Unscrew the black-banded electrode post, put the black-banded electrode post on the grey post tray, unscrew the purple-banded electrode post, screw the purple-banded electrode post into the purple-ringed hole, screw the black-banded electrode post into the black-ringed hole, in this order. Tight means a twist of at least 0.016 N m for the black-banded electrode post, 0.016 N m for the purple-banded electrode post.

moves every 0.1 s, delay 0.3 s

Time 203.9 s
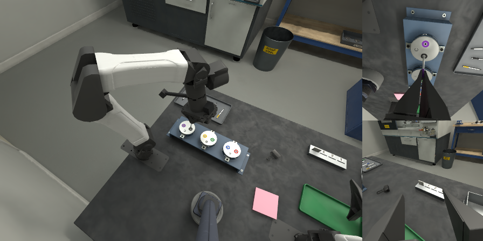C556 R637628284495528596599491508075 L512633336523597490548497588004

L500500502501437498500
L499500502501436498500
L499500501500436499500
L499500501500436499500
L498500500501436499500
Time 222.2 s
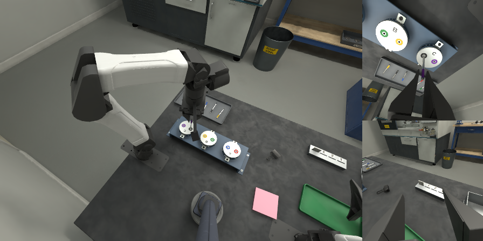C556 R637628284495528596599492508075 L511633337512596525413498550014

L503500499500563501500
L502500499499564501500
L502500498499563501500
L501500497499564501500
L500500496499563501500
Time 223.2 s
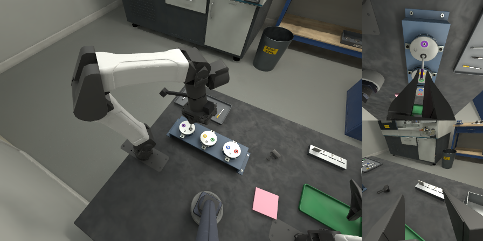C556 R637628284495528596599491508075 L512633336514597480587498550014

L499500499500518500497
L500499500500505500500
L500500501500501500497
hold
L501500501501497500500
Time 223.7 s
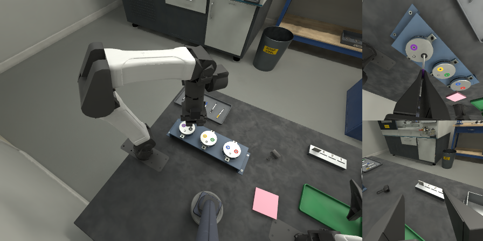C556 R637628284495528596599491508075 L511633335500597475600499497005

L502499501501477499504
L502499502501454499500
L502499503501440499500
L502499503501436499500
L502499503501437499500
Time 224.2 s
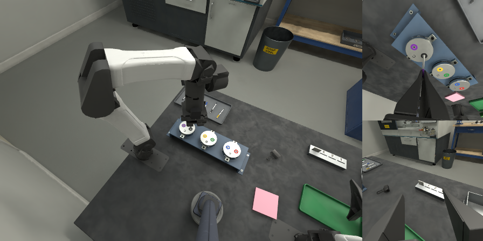C556 R637628284495528596599492508075 L512633335505597475599498514004

L502499503501437498500
L501499503501437498500
L501500503500436498500
L501499503500437498500
L500499502501436498500
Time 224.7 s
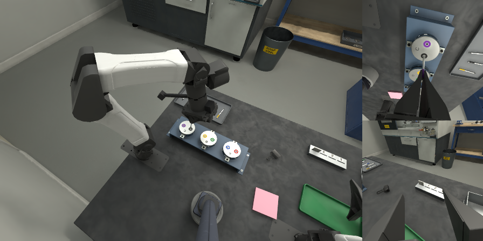C556 R637628284495528596599491508075 L512633336524597493539497592004

L499499502501436498500
L499499501501436498500
L499499500501436498500
L498499500501436498500
L498499500501437498500
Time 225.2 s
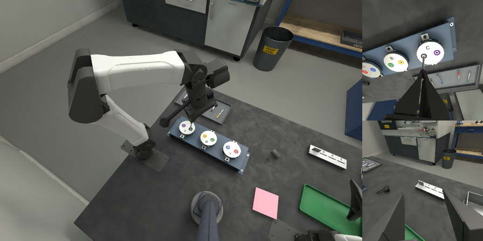C556 R637628284495528596599492508075 L511633337517596520431497573004

L498500499500438499500
L498500498500437499500
L498499498500441499500
L499499498500459499500
hold
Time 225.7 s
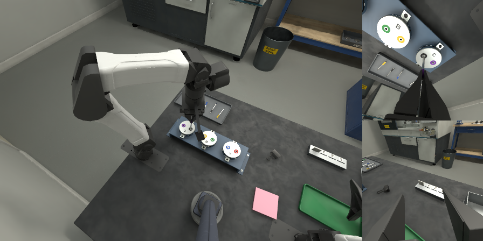C556 R637628284495528596599491508075 L510633336495596527401499488004

hold
L500499500500499500500
hold
L500499500500500500510
hold
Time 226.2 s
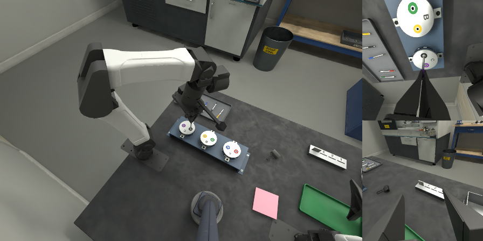C556 R637628284495528596599491508075 L510633336484596523417499445004

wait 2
L500499500500504500500
L501499501500523500500
L502499503500545500500
L502500504500559501500
L502500503500562501500
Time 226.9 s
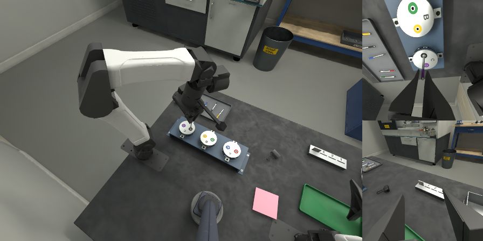C556 R637628284495528596599491508075 L510632336487596524412499453014

L502501502500562501500
L503500501500564501500
L504500501500564501500
L504500500500563500500
L503500499500564500500
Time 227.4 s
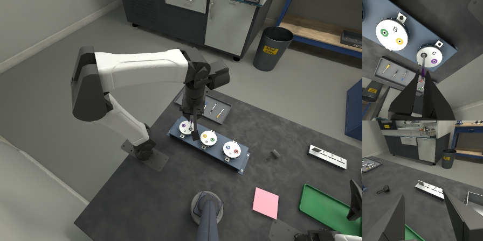C556 R637628284495528596599492508075 L511633337509596526408498539014

L502500498500564501500
L502500498500564501500
L502500498500564501500
L501500497499564501500
L500500496499563501500
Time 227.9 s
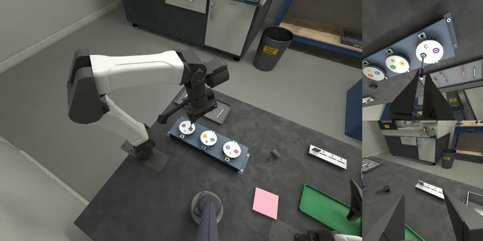C556 R637628284495528596599492508075 L512633337526597504499497600014

L499500496499563501500
L499500496499563501500
L498500497499564501500
L498500497499560501496
L499500498499540500500
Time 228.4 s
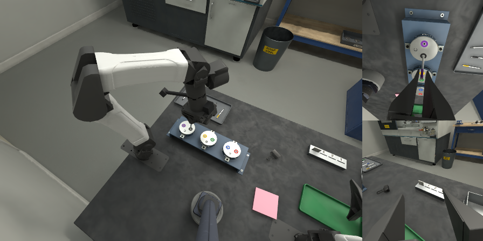C556 R637628284495528596599491508075 L512633336517597482580498560014

L499500499500519500497
hold
L500500501500501500497
hold
L501500501501496500500
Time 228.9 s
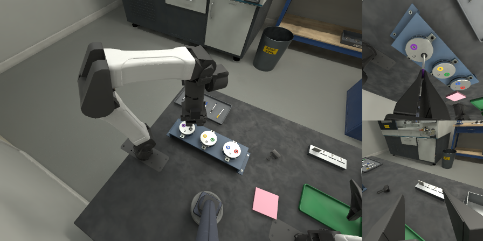C556 R637628284495528596599492508075 L511633335500597475600499496005

L502500501501476500504
L502500502501454499500
L502500503501441499500
L502500504501437499500
L502500503501437499500
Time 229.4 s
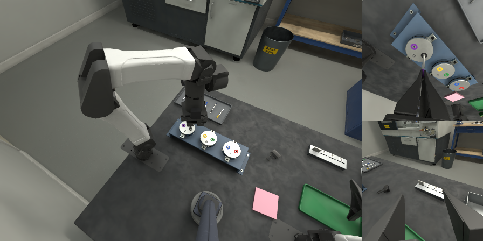C556 R637628284495528596599492508075 L512633335505597475599499515004

L501499503501436499500
L501499503500436498500
L501499503500436498500
L500500503500435498500
L500500502501436498500
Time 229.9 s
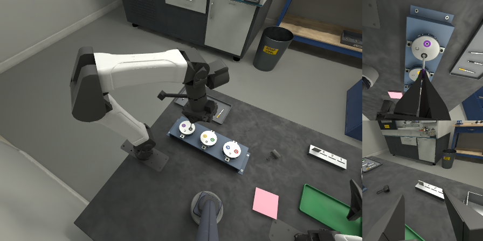C556 R637628284495528596599492508075 L512633336524597493539497592004

L499500501501437498500
L498499501500437499500
L498499501500437499500
L498500500500437499500
L498500499501437498500
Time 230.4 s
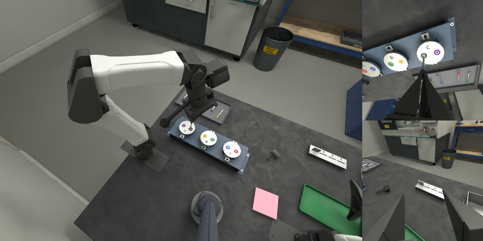C556 R637628284495528596599492508075 L511633337520596519439497579004

L498500499501436499500
L498500498501437499500
L498500498500440499500
L499500498500460499500
hold
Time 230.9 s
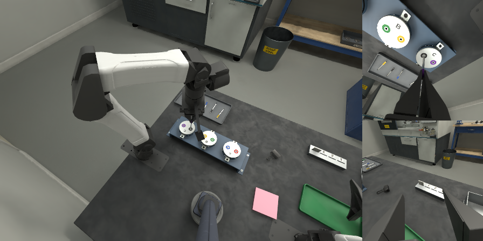C556 R637628284495528596599492508075 L510633337495596528401499488004

hold
hold
L500500499500499500510
hold
hold
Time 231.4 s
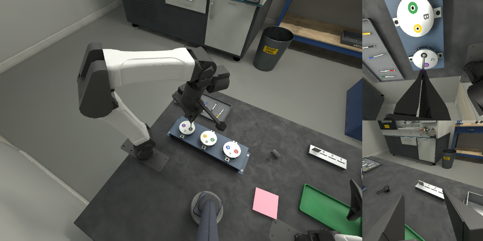C556 R637628284495528596599492508075 L510633336484596523416500445004

hold
L501500501500512500500
L501500502500535500500
L501500503500553501500
L502500503500562501500
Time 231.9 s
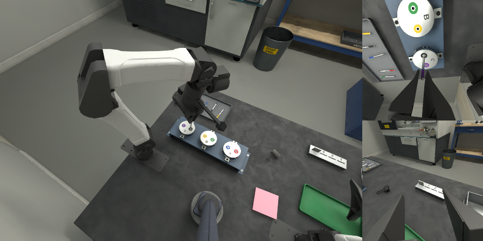C556 R637628284495528596599492508075 L510633336484596524416500446014

L503500503500563501500
L503500502500563501500
L503500501500564501500
L503500500500563501500
L503499500500564501500
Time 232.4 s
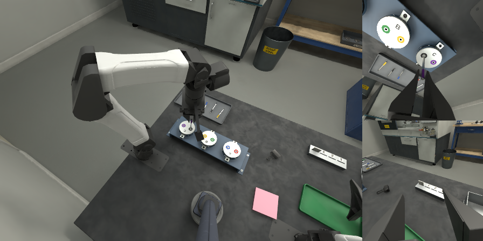C556 R637628284495528596599492508075 L511633337507596527405498530014

L503500499500563501500
L502500498499564501500
L502500498499564501500
L502500497499565501500
L501500497500564501500
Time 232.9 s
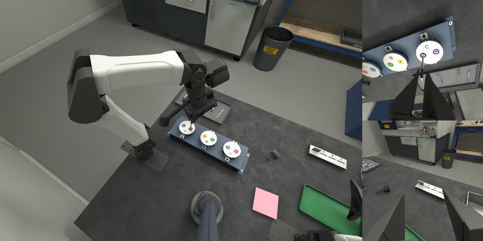C556 R637628284495528596599491508075 L512632337525596509478496597014

L500500496499564501500
L499500496499564501500
L499500496499564501500
L498500497499564501500
L498500498499551500496
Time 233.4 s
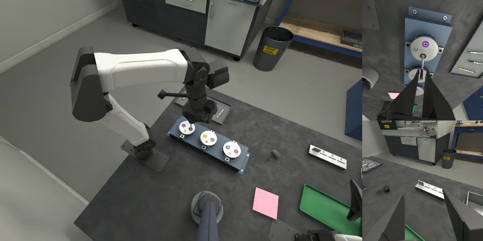C556 R637628284495528596599491508075 L512633336516597482580498560014

L499499498499529500500
L500499500500510500497
hold
L500500501500500500497
hold
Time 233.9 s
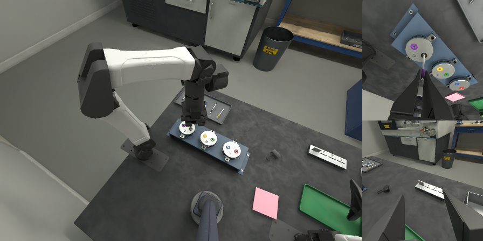C556 R637628284495528596599491508075 L511633335500597475600499497005

L501500501501488500500
L502500502501465499500
L502500503501446499500
L502500503501438499504
L502500503501436499500
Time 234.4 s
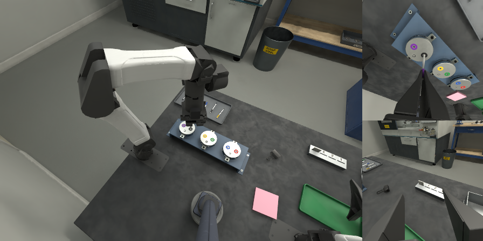C556 R637628284495528596599492508075 L511633335503597475600499507004

L501500503501437499500
L501500503500437499500
L500500503500436499500
L500500503500436499500
L499500503500436499500
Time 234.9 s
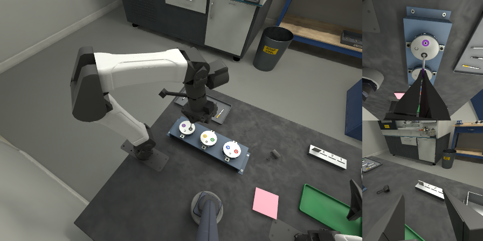C556 R637628284495528596599491508075 L512632336524597490548497588004

L499500502501436499500
L498500501501437499500
L498500500501436499500
L497500500500437499500
L497500499500436498500
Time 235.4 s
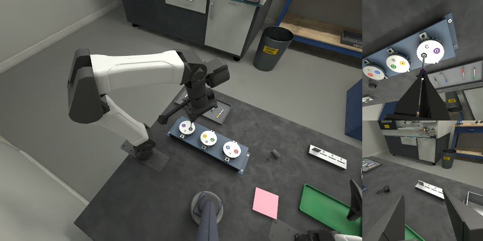C556 R637628284495528596599492508075 L511632337519596519439497579004

L497500499500437498500
L498500498500438499500
L498500497500438499500
L499500497500448499500
L499500498500471500500
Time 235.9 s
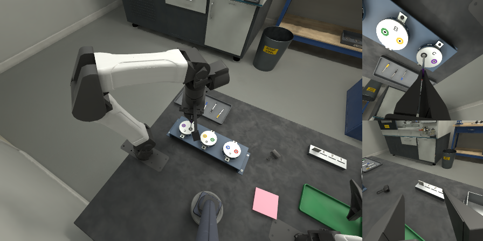C556 R637628284495528596599491508075 L510632337499596528400499498004

hold
hold
L501500499499499500510
hold
hold
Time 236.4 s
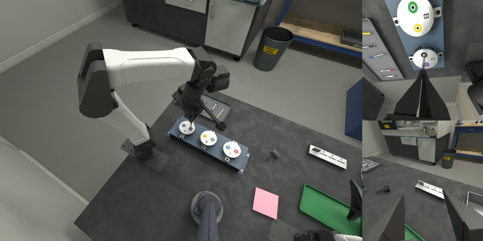C556 R637628284495528596599491508075 L510632336484596524416500445004

L500500499500500499500
L500500499500504499500
L501500501500523500500
L502500502500545501500
L502500503500559501500
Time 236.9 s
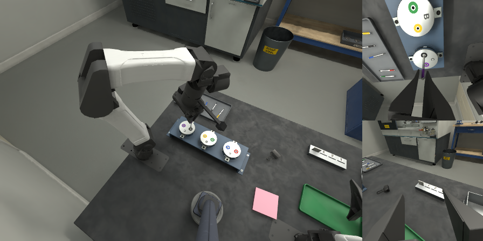C556 R637628284495528596599491508075 L510632336484596524416500445014

L502500504500562501500
L503500502499563501500
L504499501500563501500
L504499500500564501500
L503500500500564501500
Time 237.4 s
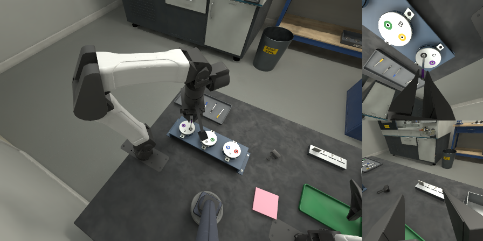C556 R637628284495528596599492508075 L510632337504596528402498520014

L503500499499565501500
L502500499499564501500
L502500499500563500500
L502500498500563500500
L501500497499563501500
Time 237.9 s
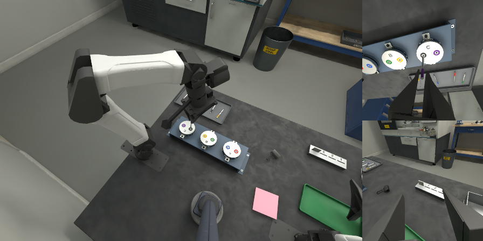C556 R637628284495528596599491508075 L511632337524597511468497595014

L500500496499564501500
L500500496499564501500
L499500497499564501500
L498500497499564501500
L498500497499560501496
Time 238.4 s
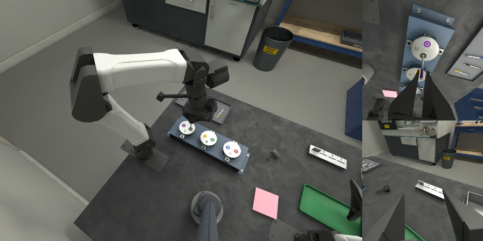C556 R637628284495528596599491508075 L512632336520597485566497575014

L499500498499539500500
L500500499500517500497
hold
L500500501500501500497
hold
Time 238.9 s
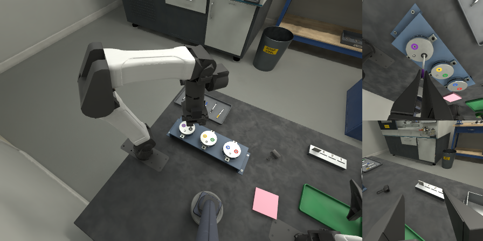C556 R637628284495528596599491508075 L511633335501597475600499498004

L501500501501497500500
L502500501501477500504
L502500502501454499500
L502500503501440499500
L502500503501437499500
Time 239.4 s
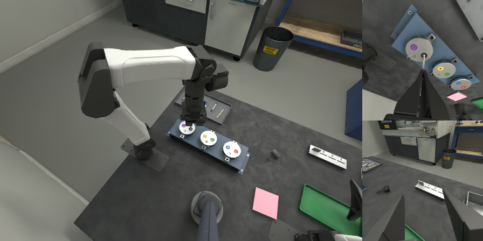C556 R637628284495528596599492508075 L512633335503597475600499507004

L502500503501437499500
L502500503501437498500
L501500503501436498500
L501500503500437498500
L501500503500436498500
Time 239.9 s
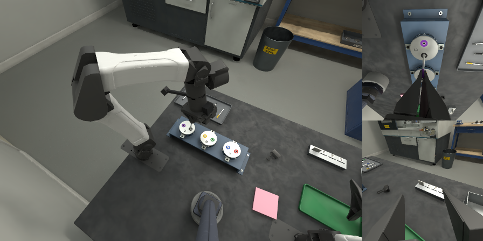C556 R637628284495528596599492508075 L512632336523597491547497588004

L500500502500436498500
L499499502501436498500
L499499501501437499500
L498498501501437499500
L498498500501437498500
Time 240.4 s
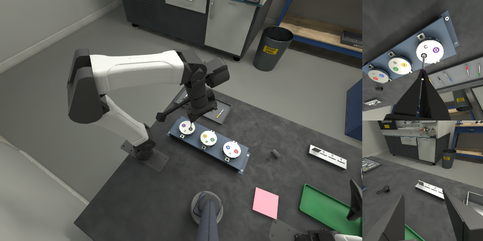C556 R637628284495528596599492508075 L511632337522596514457497590004

L498497499501437498500
L498497499501438498500
L498497499500437499500
L498498499500441499500
L498498499501460500500
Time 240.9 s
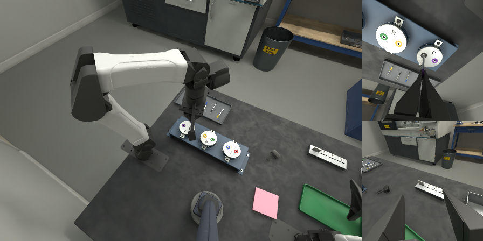C556 R637628284495528596599492508075 L511632336501596528400499508004

L499499500501482500500
L500500500500495500500
hold
L499499500
L498497503500498500500
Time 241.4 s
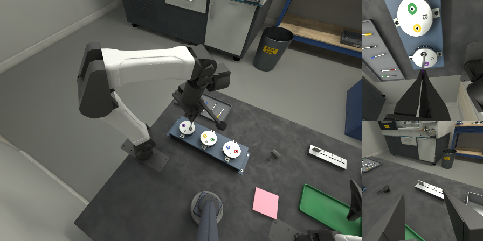C556 R637628284495528596599492508075 L510631336485596523416500445004

L497495505500496500500
L495495508500494500500
L493496510500493500500
L493498511500493499500
L494499510500494499500
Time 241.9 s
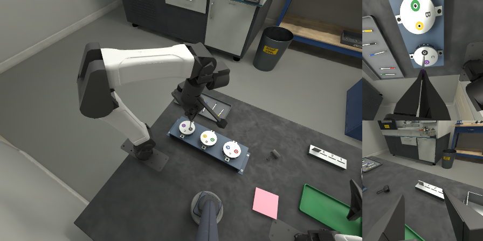C556 R637628284495528596599491508075 L509630338483596523419500442004

L494500508500496500500
L496501505500497501500
L498501503
hold
L499500501500500500500
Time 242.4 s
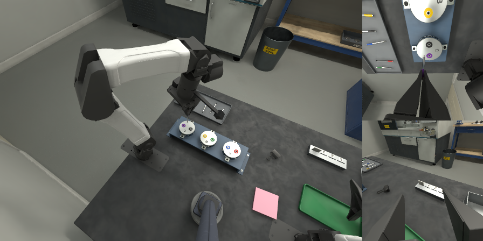C556 R637628284495528596599492508075 L506630342482596521424500434004

hold
L499501499
L495504494500500499500
L492506490499499498500
L493505492
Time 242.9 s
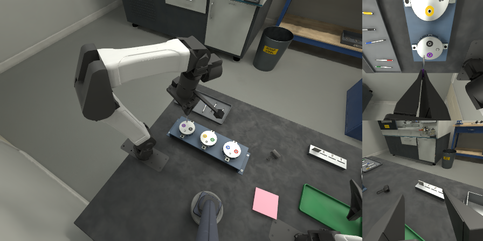C556 R637628284495528596599491508075 L506630342482596521425500434004

L497503496
hold
L501500499
hold
hold
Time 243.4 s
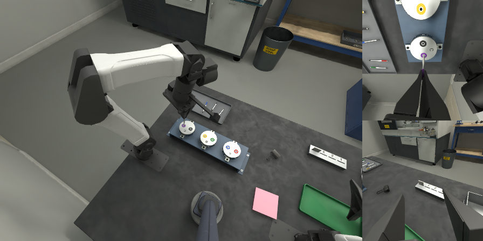C556 R637628284495528596599491508075 L503631339482596520425500434004

L500501501
L499502503500499500500
L498503503
L499503502
L500503500
L501503499
L501503499
hold
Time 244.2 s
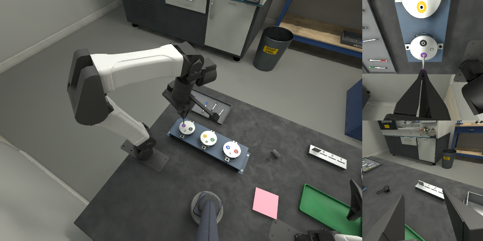C556 R637628284495528596599492508075 L503632340482596520426500433004

hold
L500502501500514500500
L500502501500528501500
L501502501499536501500
L501502501499538501500
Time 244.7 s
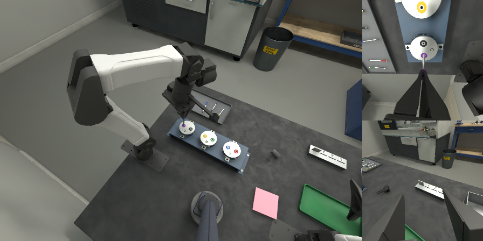C556 R637628284495528596599492508075 L503633340483596521425500434004

L501502501499546501500
L501502501499555501500
L502502501499560502500
L502502501500562502500
L502502500500562502500
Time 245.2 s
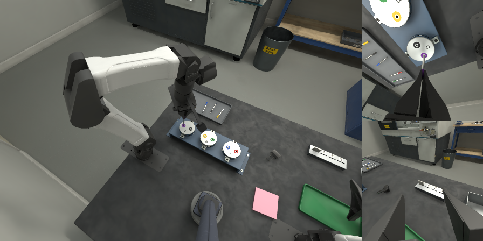C556 R637628284495528596599492508075 L503632341497596527400499493004

L502502500500563501500
L502502500500563502500
L502502499500564502500
L501502499500563502500
L501501498500563502500
